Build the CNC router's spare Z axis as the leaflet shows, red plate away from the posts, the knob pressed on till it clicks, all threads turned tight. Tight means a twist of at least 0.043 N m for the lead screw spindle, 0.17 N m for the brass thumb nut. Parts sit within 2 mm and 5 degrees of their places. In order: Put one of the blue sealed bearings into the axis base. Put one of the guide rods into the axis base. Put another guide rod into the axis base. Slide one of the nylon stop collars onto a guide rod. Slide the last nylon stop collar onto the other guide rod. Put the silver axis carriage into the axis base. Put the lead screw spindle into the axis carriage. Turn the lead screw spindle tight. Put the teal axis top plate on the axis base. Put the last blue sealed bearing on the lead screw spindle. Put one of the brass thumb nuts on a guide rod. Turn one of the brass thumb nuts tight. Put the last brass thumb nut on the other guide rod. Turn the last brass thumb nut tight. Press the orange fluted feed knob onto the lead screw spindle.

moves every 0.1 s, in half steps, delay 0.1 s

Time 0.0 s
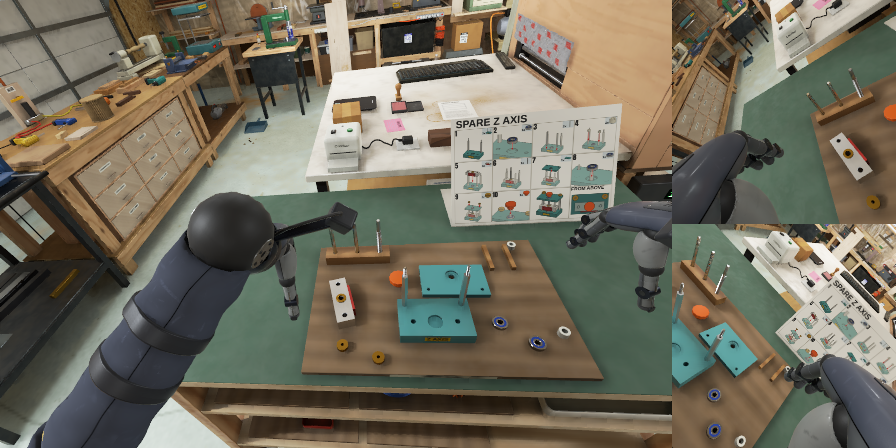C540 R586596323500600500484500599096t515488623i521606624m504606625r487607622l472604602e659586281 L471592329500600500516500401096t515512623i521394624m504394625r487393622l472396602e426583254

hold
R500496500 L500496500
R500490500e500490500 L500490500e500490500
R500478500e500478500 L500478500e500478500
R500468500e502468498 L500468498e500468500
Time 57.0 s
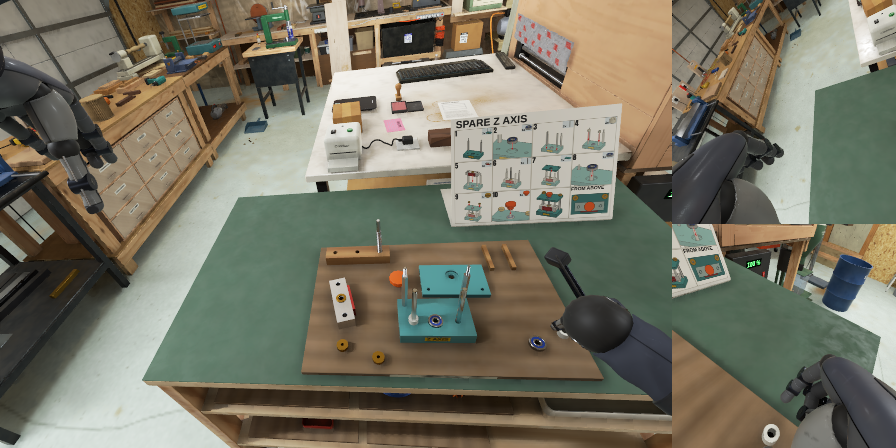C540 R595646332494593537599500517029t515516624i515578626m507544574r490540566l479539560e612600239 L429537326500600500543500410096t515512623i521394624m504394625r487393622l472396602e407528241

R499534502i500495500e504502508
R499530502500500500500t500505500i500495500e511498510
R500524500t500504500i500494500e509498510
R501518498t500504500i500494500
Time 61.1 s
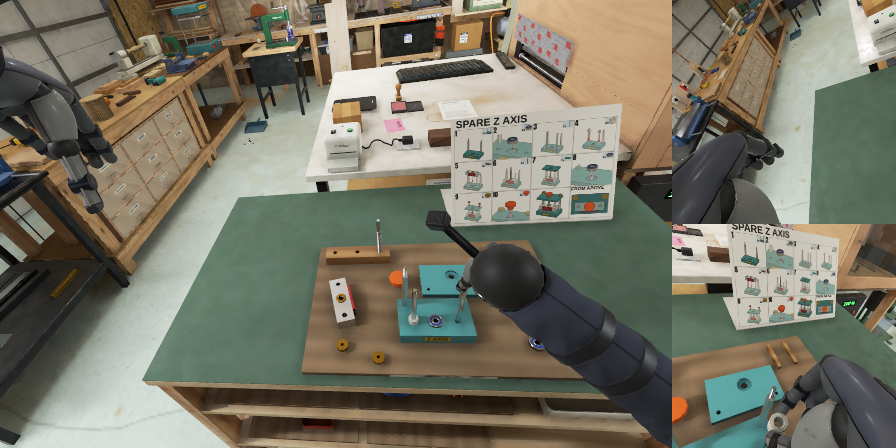C540 R546618340476593528577500564007t515530624i516560625m507545562r490542556l478541551e595607264 L429537326500600500543500410096t515512623i521394624m504394625r487393622l472396602e407528241

R500510500
R500508500
R500506500
R500504500
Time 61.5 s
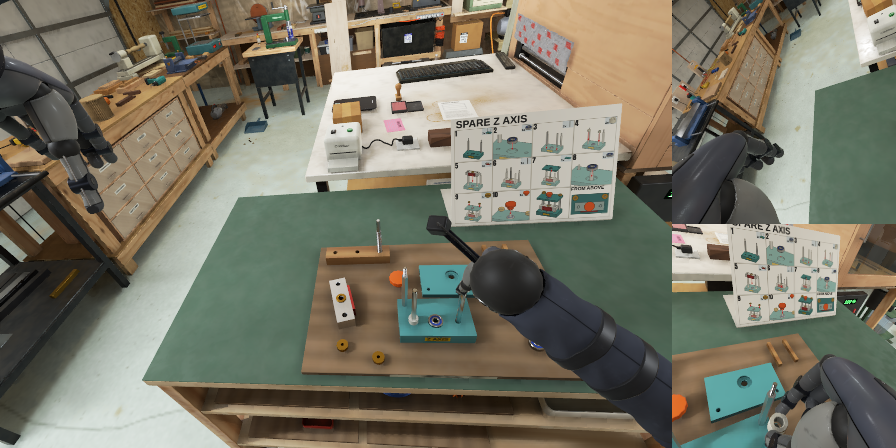C540 R546620340476593529577500564007t515530624i516560625m507545562r490542556l478541551e596607264 L429537326500600500543500410096t515512623i521394624m504394625r487393622l472396602e407528241

R500504500
R501508498
R501510498
hold
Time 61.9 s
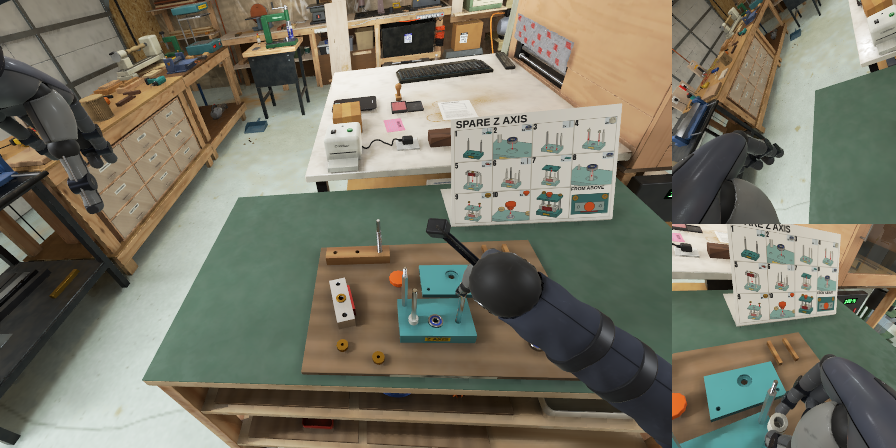C540 R546621340476593528577500564007t515530624i516560625m507545562r490542556l478541551e596607263 L429537326500600500543500410096t515512623i521394624m504394625r487393622l472396602e407528241

hold
hold
R500508500t502510498i501492498r500501500
R502520501
R502532501e514498496
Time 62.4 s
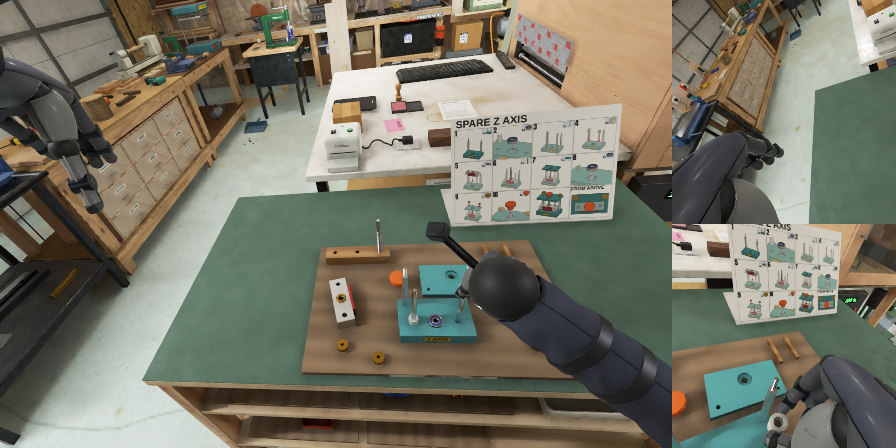C540 R546624340476593528577500564007t516531625i516561626m507545562r490543556l478541551e597607262 L429537326500600500543500410096t515512623i521394624m504394625r487393622l472396602e407528241

R500540500e525496508
R500550500e530494512
R500558500e522496503
R500560500i501490497
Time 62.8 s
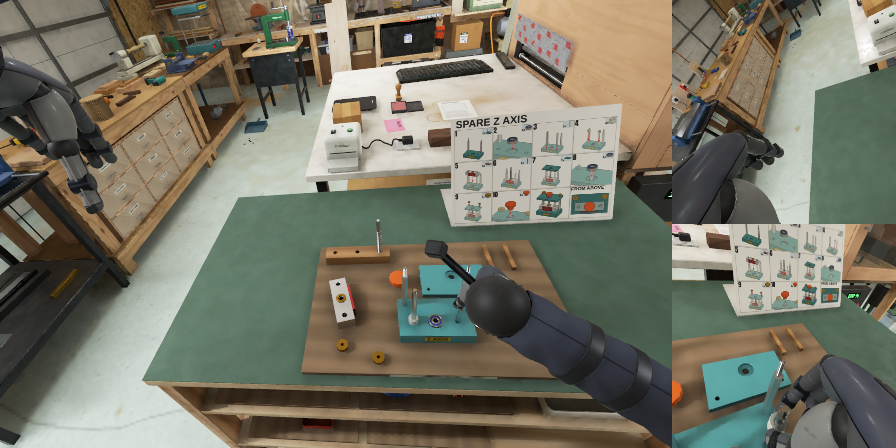C540 R546634340476593529577500564007t516531625i516561626m507545562r490543556l478541551e602606263 L430537327500600500543500410096t515512623i521394624m504394625r487393622l472396602e407528241

R501556498
R501546498
R499536497
R500524500
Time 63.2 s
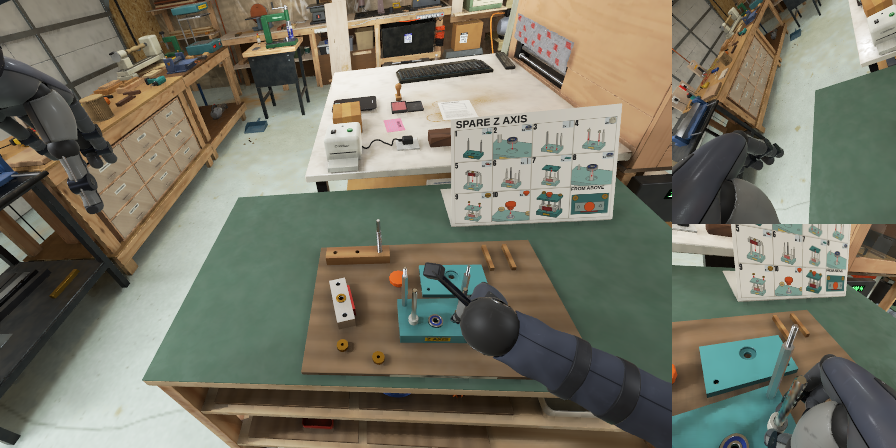C540 R546645340477593529577500564007t516531625i515561626m507545562r490543556l478541551e602606261 L429537326500600500543500410096t515512623i521394624m504394625r487393622l472396602e407528241

R500516500
hold
R500502500
hold
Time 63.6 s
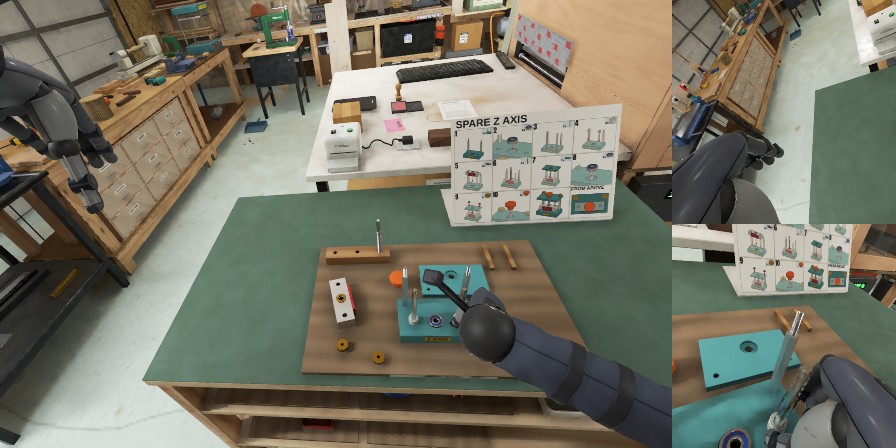C540 R546647340476593529577500564007t516531625i515561626m507545562r490543556l478541551e602606261 L429537326500600500543500410096t515512623i521394624m504394625r487393622l472396602e407528241

Rt500508497
Rt500506498i501492498
R500498500t500502499i500497499
R500496500t500499500i500501500
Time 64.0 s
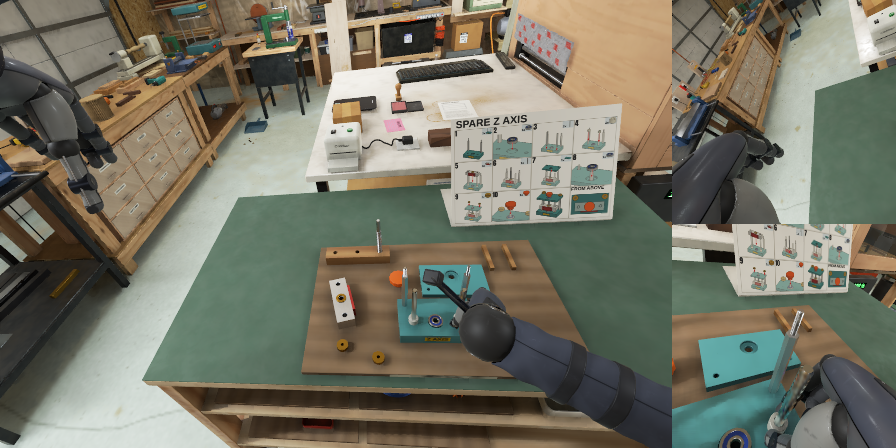C540 R546647340476593529577500564008t516531624i515561626m507545562r490543556l478541551e602606261 L429537326500600500543500410096t515512623i521394624m504394625r487393622l472396602e407528241

R500486500t501498500i500503500
R500474500t500497500i499504500
R500456500t500496500i499504500e505500510
R500438500t500494500i500508500m500499505r500500503l500500503
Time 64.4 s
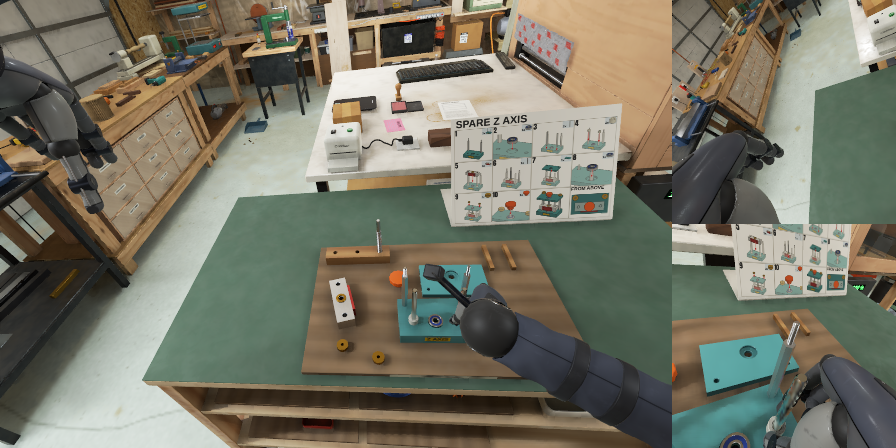C540 R546641340476593529577500564013t516527624i515565626m507545562r490543556l478541551e602606262 L429537326500600500543500410096t515512623i521394624m504394625r487393622l472396602e407528241

R500422500t499496500i500506499m500500505r500499504l500499503
R500416500m499500506r500498507l501498506
R500428500i500501500m499500506r500499504l500499504e491500520
R500446500r500501503e493498521
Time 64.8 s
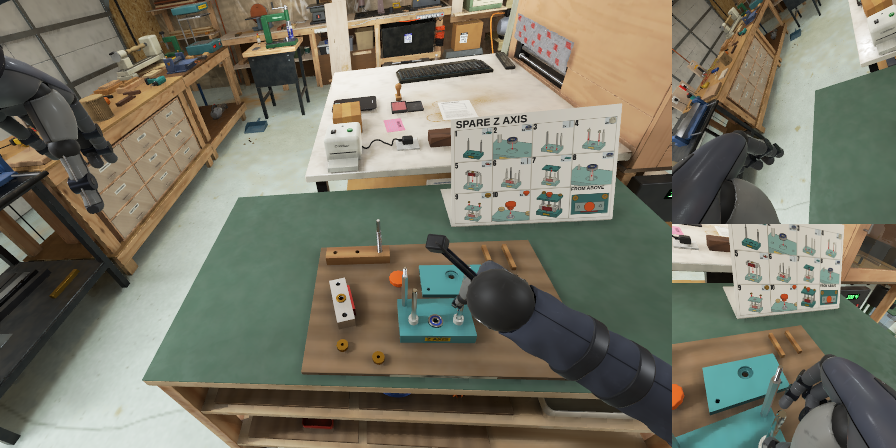C540 R546624340476593529577500564019t515523624i515571625m506545569r490541562l478540556e600606266 L429537326500600500543500410096t515512623i521394624m504394625r487393622l472396602e407528241

R500472500i500499500m500500502r500500502l500500502
Rm500500502r500500502
R500500500m500499503
Rr500499501l501500501
